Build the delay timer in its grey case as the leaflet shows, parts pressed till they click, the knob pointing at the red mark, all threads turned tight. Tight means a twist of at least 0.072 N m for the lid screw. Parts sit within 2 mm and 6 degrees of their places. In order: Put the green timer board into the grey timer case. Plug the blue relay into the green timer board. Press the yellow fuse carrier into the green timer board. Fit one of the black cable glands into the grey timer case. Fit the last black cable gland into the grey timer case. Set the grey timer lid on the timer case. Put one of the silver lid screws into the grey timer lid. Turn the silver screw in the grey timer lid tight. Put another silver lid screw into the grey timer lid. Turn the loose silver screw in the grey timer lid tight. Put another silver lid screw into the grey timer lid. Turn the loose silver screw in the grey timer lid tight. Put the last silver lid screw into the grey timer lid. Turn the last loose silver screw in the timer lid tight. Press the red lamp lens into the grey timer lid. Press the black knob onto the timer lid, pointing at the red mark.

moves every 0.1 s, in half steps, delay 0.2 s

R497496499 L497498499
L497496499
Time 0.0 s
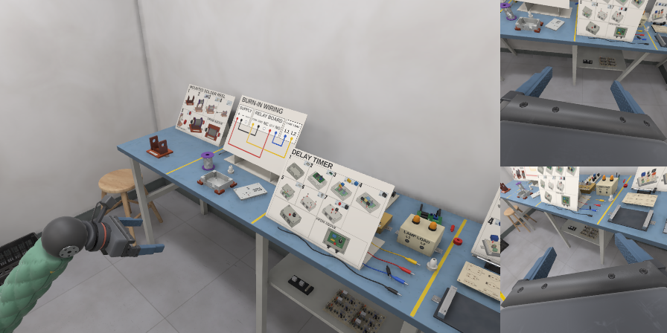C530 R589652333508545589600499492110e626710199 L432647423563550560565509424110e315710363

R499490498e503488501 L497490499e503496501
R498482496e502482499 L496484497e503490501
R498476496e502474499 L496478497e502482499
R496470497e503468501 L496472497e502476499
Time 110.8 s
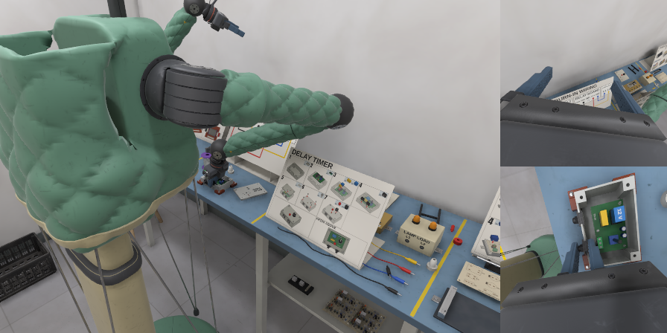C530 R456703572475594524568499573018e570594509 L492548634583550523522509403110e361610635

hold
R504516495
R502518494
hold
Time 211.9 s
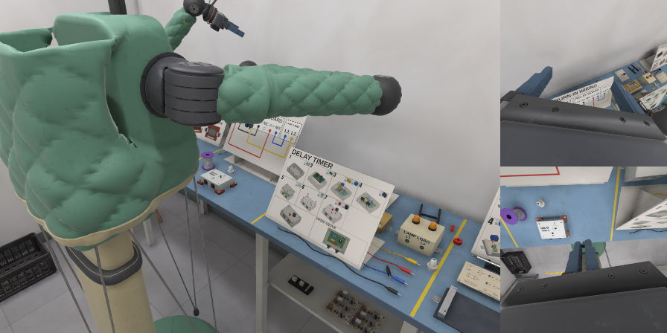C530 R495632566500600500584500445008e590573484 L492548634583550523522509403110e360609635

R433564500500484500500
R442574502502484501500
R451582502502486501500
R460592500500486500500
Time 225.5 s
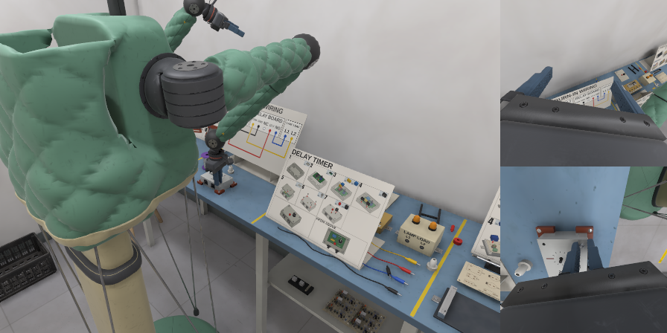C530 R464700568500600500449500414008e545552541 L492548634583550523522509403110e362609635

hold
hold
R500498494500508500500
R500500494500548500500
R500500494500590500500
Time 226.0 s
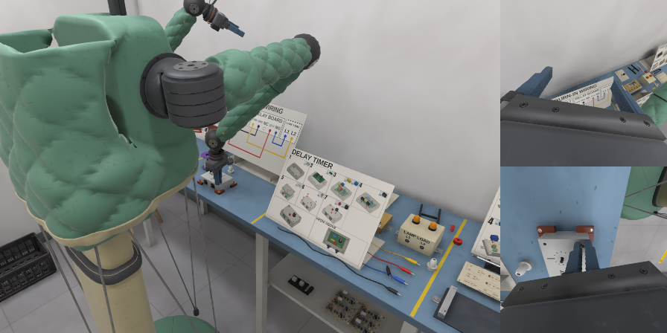C530 R464700568500600500448500415008e545552541 L492548634583550523522509403110e361609635

R498500493500612500500
R498500493500616500500
R498500493499618502500e536566465
R497500492500618503500
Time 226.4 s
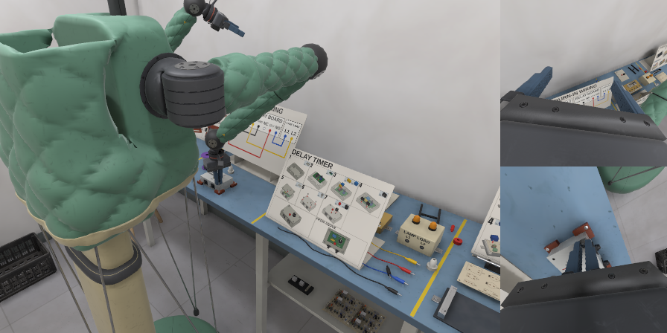C530 R464700568501600501405501470008e553562535 L492548634583550523522509403110e362609635

R497500492500616503500
R497500492499616502500e527568463
R495500493499616504500e526566461
R494500492499618504500e523572459
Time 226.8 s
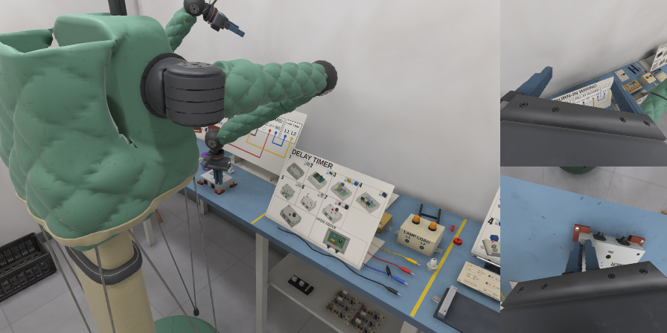C530 R464700568501600501414501550008e560574527 L492548634583550523522509403110e361609635

R495500493499620504500e523572456
R495500493499618502500
R495500493499616502500
R494500495500618503500
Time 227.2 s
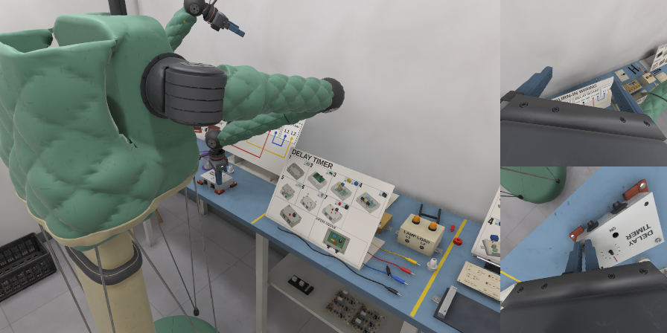C530 R464700568501600500480500598008e564587519 L492548634583550523522509403110e361609635

R495500493500618503500
R495500493500618503500e503572457
R497500495500618503500e499570459
R495500496500618503500
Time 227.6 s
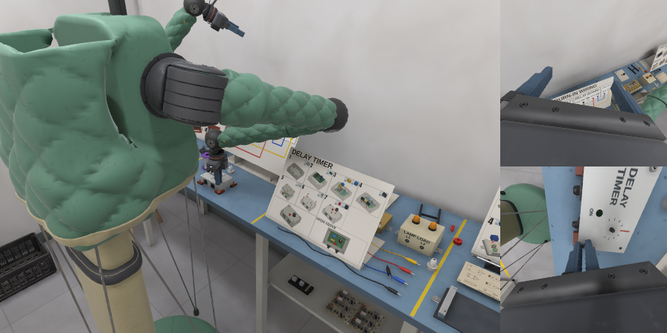C530 R464700568501600501560499580008e567602509 L492548634583550523522509403110e361609635

R495500496500616503500
R495500496499618502500
R498500496499618502500e486572456
R498500496502616501500
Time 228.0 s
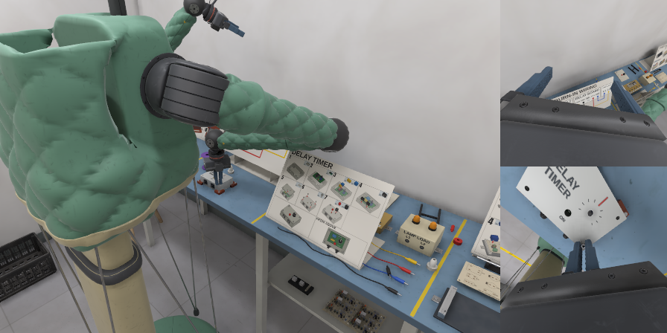C530 R464700568500600500600500509008e566617500 L492548634583550523522509403110e361609635

R498500496502616501500
R498498496500618500500e475572456
R498498496500620500500
R498500496500616500500
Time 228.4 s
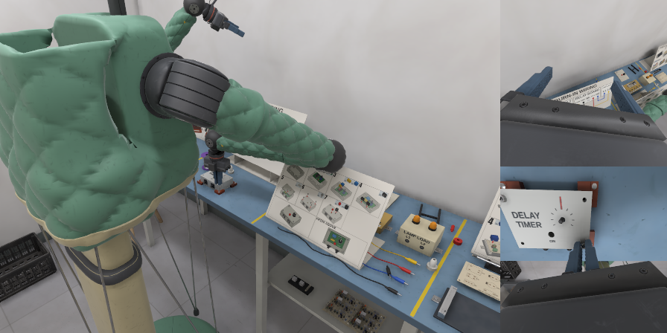C530 R464700568500600500573500432008e562631490 L492548634583550523522509403110e361609635

R500500494500616500500
R500500494500602500510e464560463
R500498494500526500508
R500500494499440502500
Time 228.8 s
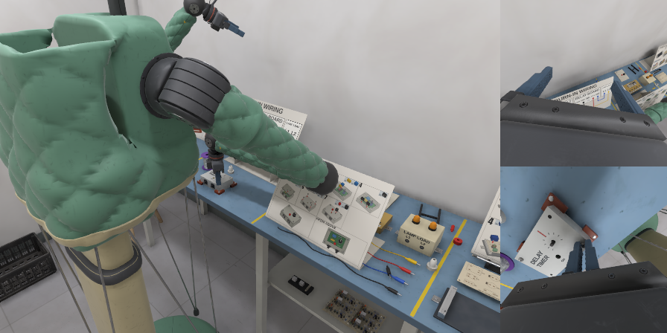C530 R464700568500600500503500400008e555645481 L492548634583550523522509403110e361610635

R501500496499396502500
R501498498500388500500e534428552
R503498500500386500500
R504498498498386499500
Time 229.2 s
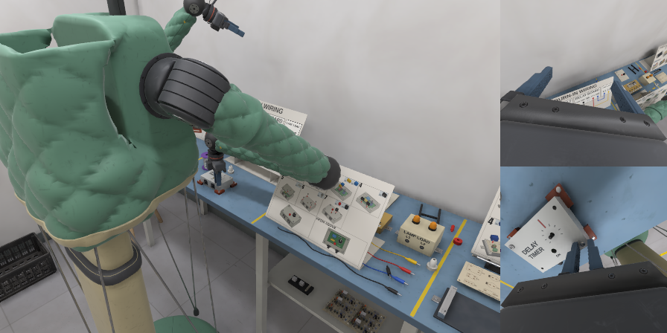C530 R463700568500600500559500419016e560635488 L492548634583550523522509403110e361610635

R503498497500386500500
R501498498500384500500e516426549
R501498496500386500500
R500498497500388500500
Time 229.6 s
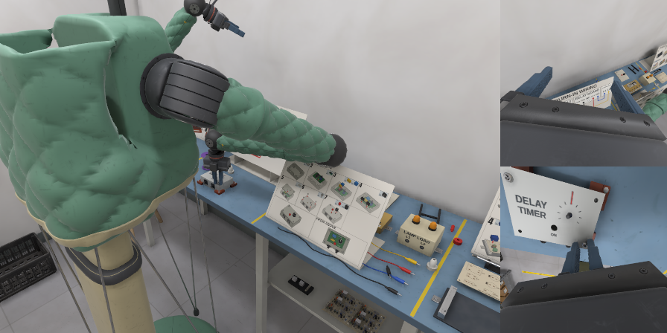C530 R464700568500600500600500490016e565619498 L492548634583550523522509403110e361610635

R498498496500388500500e504434546
R500498497500386500500
R500498497500388500500
R501498496500384500500
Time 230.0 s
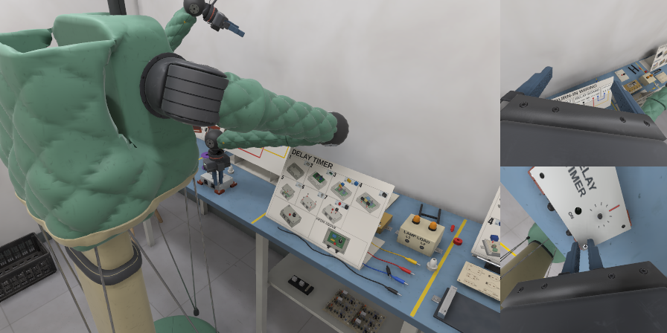C530 R464700568500600500575500566016e567605507 L492548634583550523522509403110e361610635

R501498496500384500500e492430546
R500498497498386499500
R500498500498388499500
R500498500499386502500
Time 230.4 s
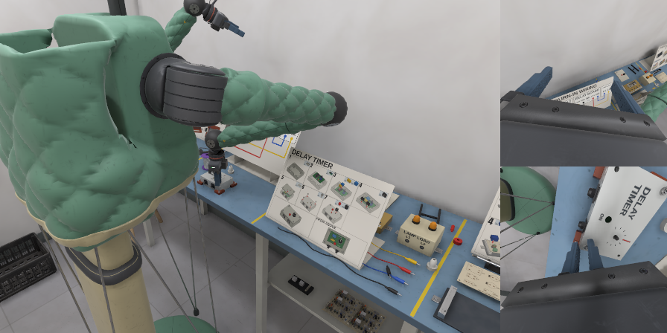C530 R464700568500600500500500600016e565590517 L492548634583550523522509403110e361610635

R500498497499384502500
R500498494500388500500e476442540
R500498497500386500500
R498498499500384500500
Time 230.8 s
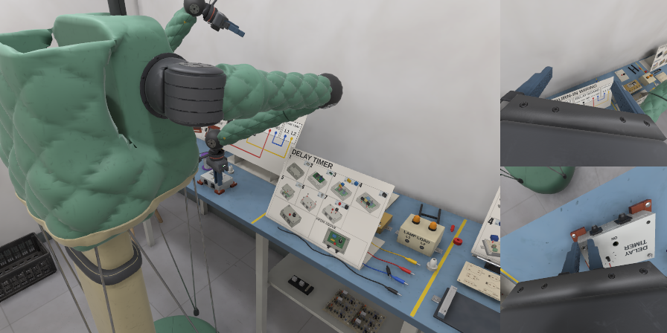C530 R464700568500600500426500568016e561577525 L492548634583550523522509403110e361609635

R498498499500388500500e464444541
R500498497500386500500
R500498497500386500500
R500500497500388500500
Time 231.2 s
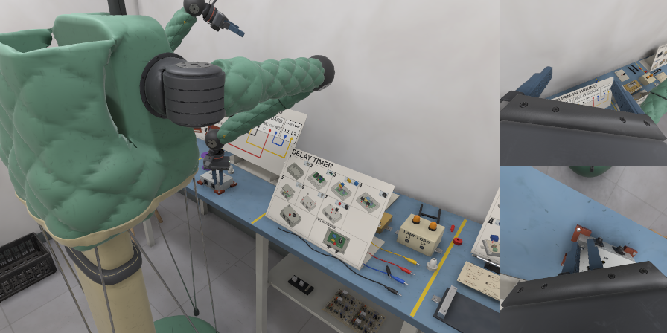C530 R464700568500600500401500489016e554564533 L492548634583550523522509403110e361609635

R500498497500386500500
R500498497500390500484
R500498497500430500500e470470522
hold
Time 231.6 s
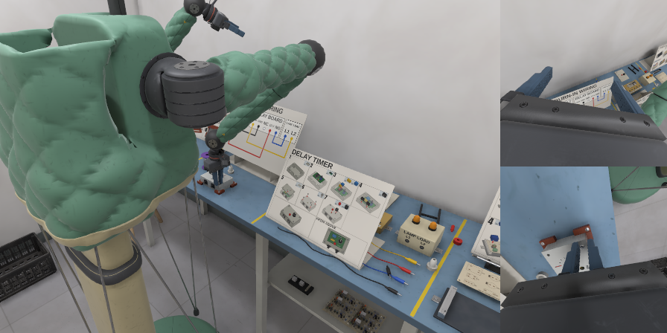C530 R464700567500600500440500420016e547554540 L492548634583550523522509403110e361609635

R500498497500496500500
hold
hold
hold
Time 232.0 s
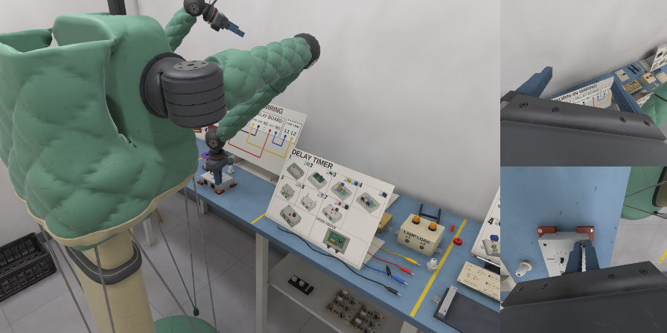C530 R464700568500600500449500414008e545552541 L492548634583550523522509403110e361609635

hold
hold
R497500495500548500500
R497500495500594500500
R498500493502616501500
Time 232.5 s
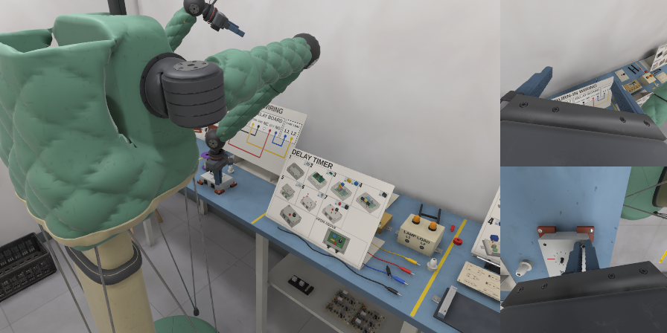C530 R464700568500600500447500415008e546553540 L492548634583550523522509403110e361609635

R498500493500618503500e542562465
R498500493499618502500
R497500495499616502500
R495500493499618502500
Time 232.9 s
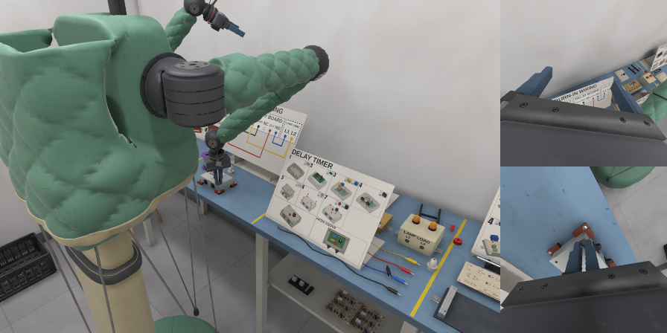C530 R464700568500600501402500480008e554564533 L492548634583550523522509403110e361609635

R495500493500616503500
R495500493500618503500e527570460
R495500493500620503500e523566462
R495500493500618503500
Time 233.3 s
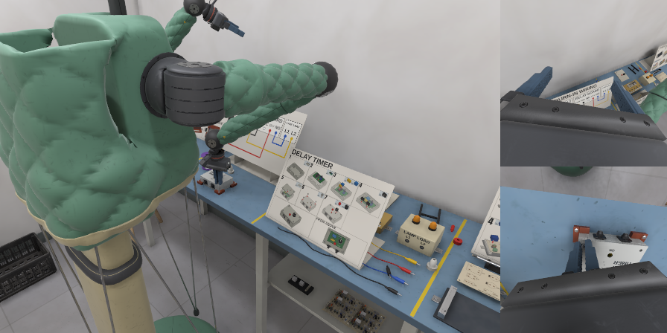C530 R464700568501600501419500559008e561577525 L492548634583550523522509403110e361609635

R495500493499618502500
R495500493499616504500
R497500495500618503500e513574455
R497500495499618502500
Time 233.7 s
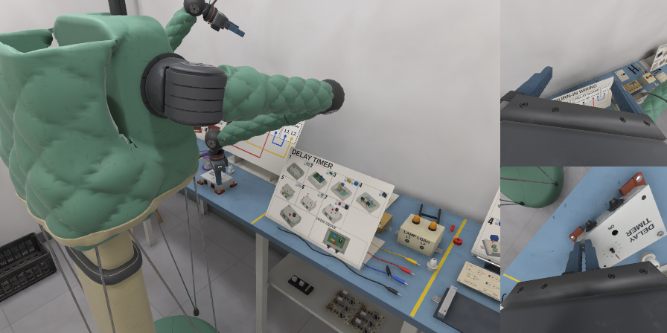C530 R464700568501600501490500600008e565591516 L492548634583550523522509403110e361609635

R497500495499620502500
R497500495500618503500e503572454
R497498495500616503500
R497498495499616502500
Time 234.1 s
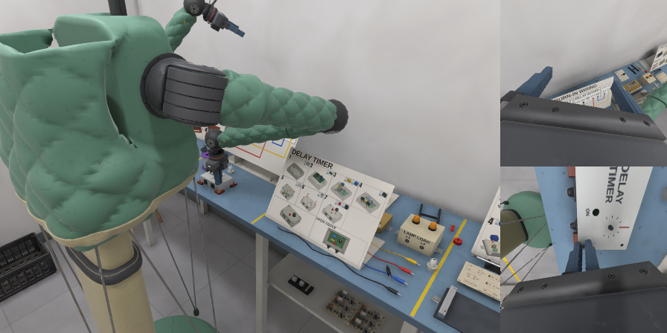C530 R464700568501600500568499573008e567605508 L492548634583550523522509403110e361609635

R497498495500616500500
R497500495502618501500e487574454
R498500493500618503500
R498500493499620502500
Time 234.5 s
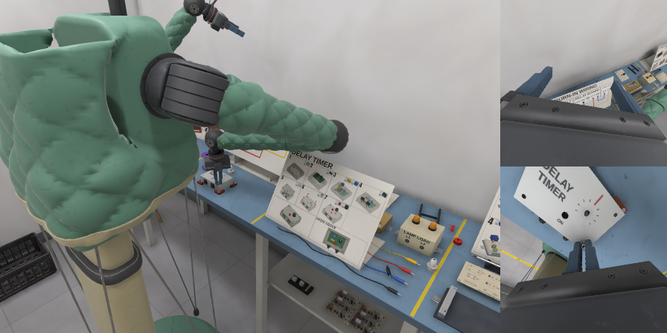C530 R464700568501600500600499500008e565619498 L492548634583550523522509403110e361610635

R498500493499616502500
R497500495499618502500e470572455
R497500495499618502500
R498500493500618500500
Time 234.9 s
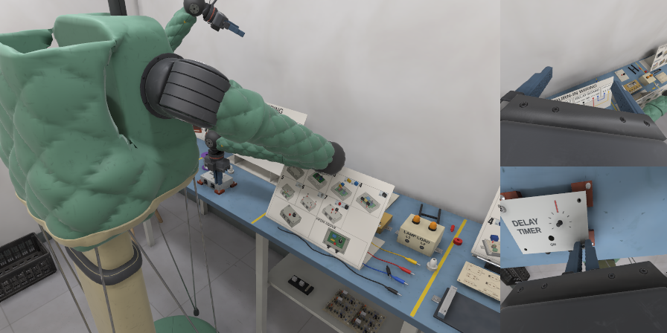C530 R464700568500600500566500425008e561634488 L492548634583550523522509403110e361610635

R498500493500602500510
R498500493499526502508e491514492
R498500493499440502500
R503500497499398502500
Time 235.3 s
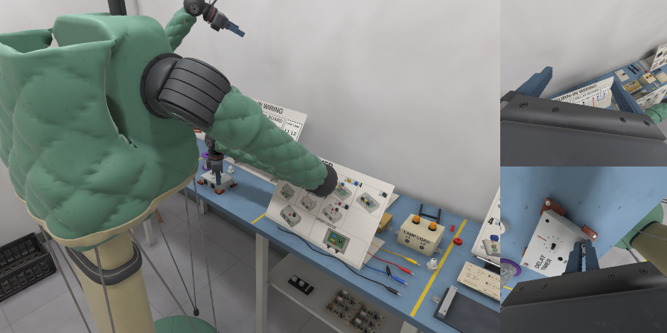C530 R464700568501600500500500400011e555644481 L492548634583550523522509403110e361610635

R503498500500388500500
R504498498500388500500e529426552
R503498497500386500500
R504498498500384500500
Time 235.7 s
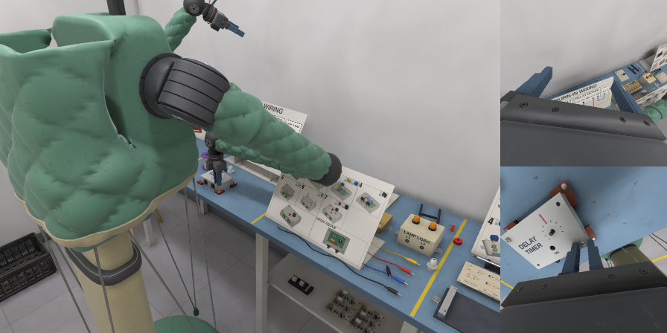C530 R463700568500600500566500425016e562630491 L492548634583550523522509403110e361610635

R501498498500386500500
R501498498500384500500e512428550
R500498497500388500500
R500498497500386500500
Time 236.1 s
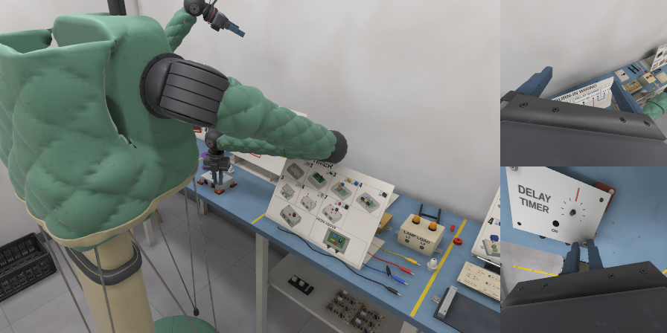C530 R464700568500600500600500500016e566615500 L492548634583550523522509403110e361610635

R500498497500386500500
R500498497500384500500e496430547
R501498496500386500500
R500498497500386500500
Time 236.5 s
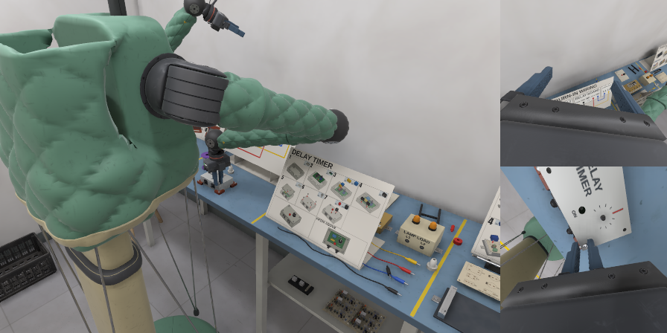C530 R464700568500600500567500574016e566601510 L492548634583550523522509403110e361610635

R500498497500388500500
R501498498500384500500e484432545
R500498497500384500500
R501498498500386500500
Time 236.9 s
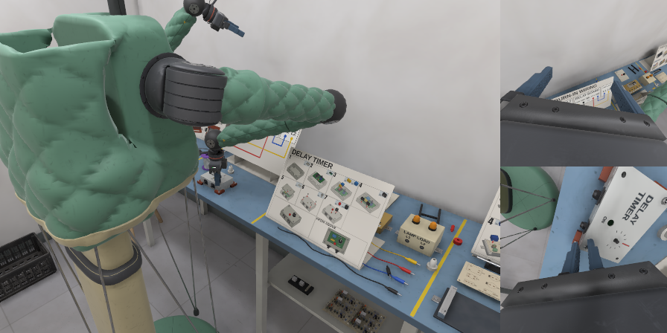C530 R464700568500600500490500599016e564587519 L492548634583550523522509403110e361609635

R500498497498386499500
R500498497498388499500
R501498498500386500500e468446539
R500498497500384500500
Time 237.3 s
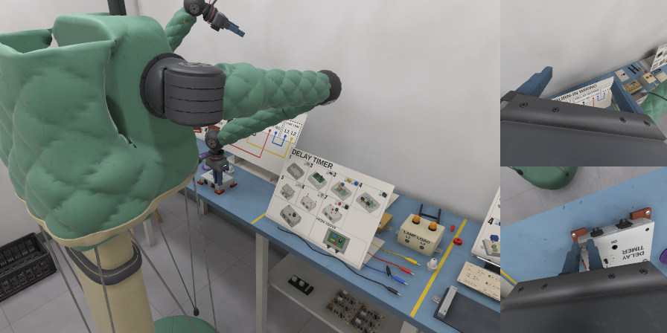C530 R464700568500600500419500559016e559574527 L492548634583550523522509403110e361609635

R498498496500384500500
R498498496500384500500e457446540
R500498497500386500500
R498498499500386500500
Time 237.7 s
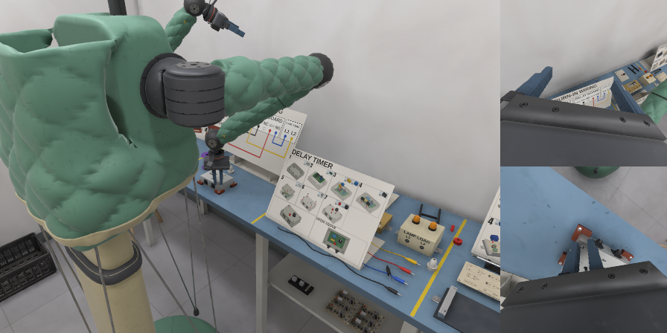C530 R464700568500600500402500479016e552561535 L492548634583550523522509403110e361609635

R500498497500394500500
R500498497500434500500
R500498497500476500500
R500498497500496500484
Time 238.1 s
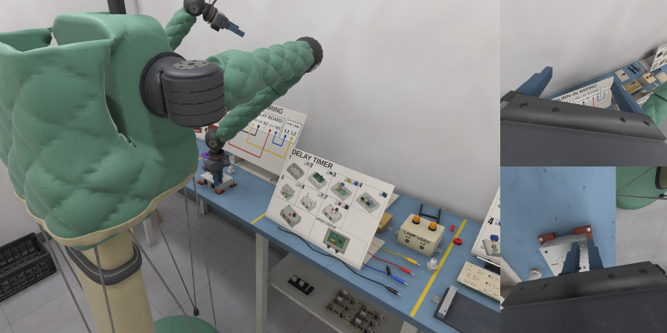C530 R464700568500600500445500417016e545552541 L492548634583550523522509403110e361609635

hold
hold
hold
hold
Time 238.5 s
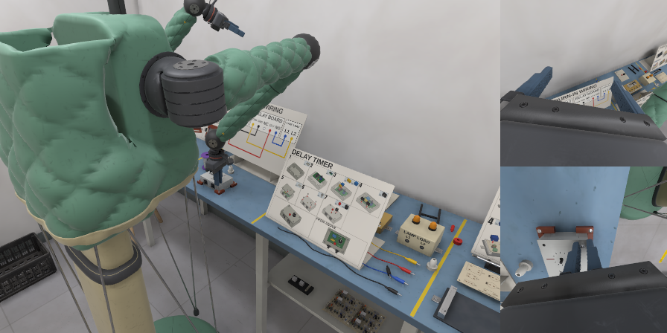C530 R464700568500600500449500414008e545552541 L492548634583550523522509403110e361609635

hold
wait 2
R498500493500546500500
R498500493500594500500e535548475
R498500493500616503500
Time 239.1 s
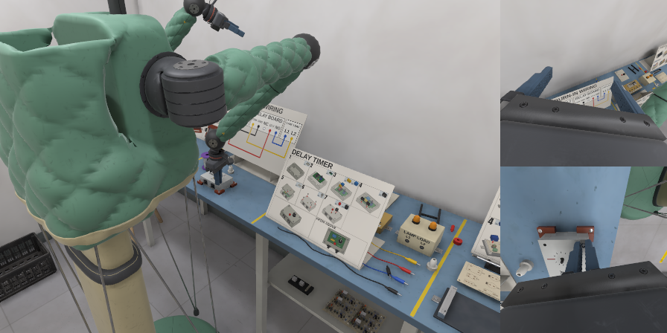C530 R464700568500600500447500415008e546553540 L492548634583550523522509403110e361609635

R498500493500618503500
R498500493499618502500e535566467
R497500495499616502500
R497500495499614502500
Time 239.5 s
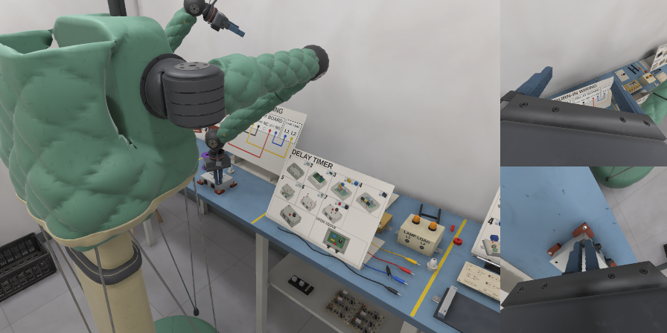C530 R464700568501600501402501482008e554564533 L492548634583550523522509403110e362609635

R497500495500616503500
R495500493500618503500e527568460
R497500495499616502500e522564463
R497500495499616502500
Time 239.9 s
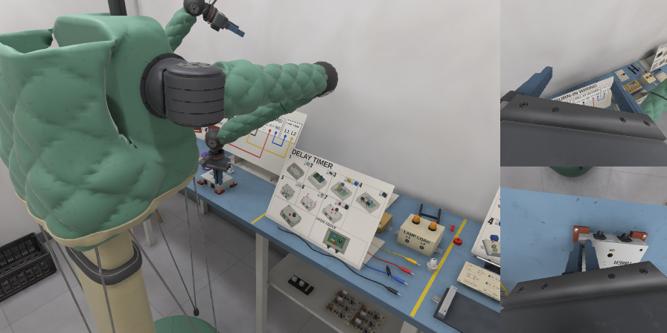C530 R464700568501600500420500560008e561577525 L492548634583550523522509403110e361609635

R495500493500618503500
R495500493502618501500
R497498495499616502500e513568458
R497500495499618502500
